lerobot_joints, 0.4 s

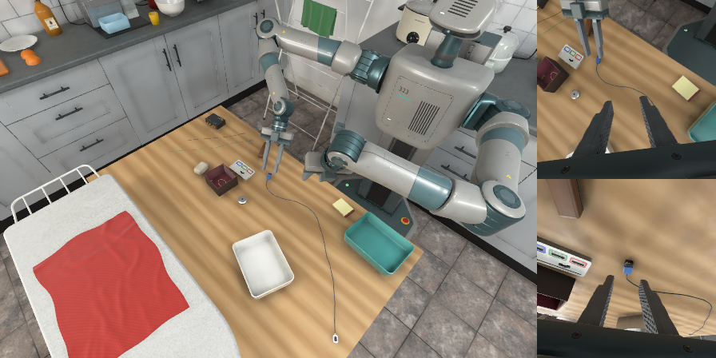R joints -52 101 20 137 29 -37 64, 498 -359 50, 59 24 -77, -38 92 0, 41. L joints 95 12 -80 85 -68 83 -64, 565 -112 260, -21 -38 -90, -68 72 -14, 44. Torso joints 623. Camera 1068 155 948, -46 -42 -78, -67 74 -1
{"right_j1.pos": -52.0, "right_j2.pos": 101.1, "right_j3.pos": 20.1, "right_j4.pos": 137.2, "right_j5.pos": 29.2, "right_j6.pos": -36.5, "right_j7.pos": 63.8, "right_grip.pos": 32, "left_j1.pos": 95.4, "left_j2.pos": 11.7, "left_j3.pos": -79.6, "left_j4.pos": 84.9, "left_j5.pos": -68.0, "left_j6.pos": 83.5, "left_j7.pos": -63.7, "left_grip.pos": 34, "t1.pos": 623.0}

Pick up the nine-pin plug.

{"right_j1.pos": -59.7, "right_j2.pos": 105.5, "right_j3.pos": 21.8, "right_j4.pos": 134.4, "right_j5.pos": 19.0, "right_j6.pos": -33.8, "right_j7.pos": 74.2, "right_grip.pos": 24, "left_j1.pos": 95.4, "left_j2.pos": 11.7, "left_j3.pos": -79.6, "left_j4.pos": 85.0, "left_j5.pos": -68.0, "left_j6.pos": 83.4, "left_j7.pos": -63.7, "left_grip.pos": 34, "t1.pos": 623.3}
